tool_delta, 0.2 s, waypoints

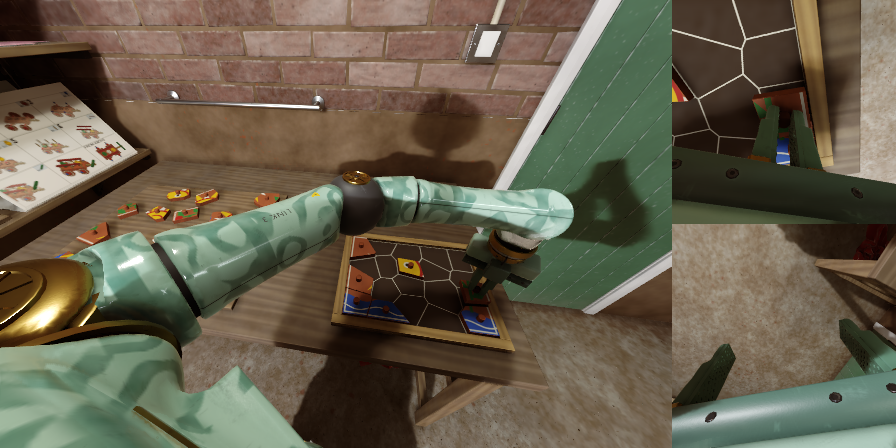R 469 288 -65, 0 100 1, -48 -1 88, 110. L 314 433 276, 0 100 0, 82 0 -57, 12. Base. Head 37 42. Camera 1288, 0 67 74, 100 0 0

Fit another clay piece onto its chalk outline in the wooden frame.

R500500500 L503500505500500500488 B500500500
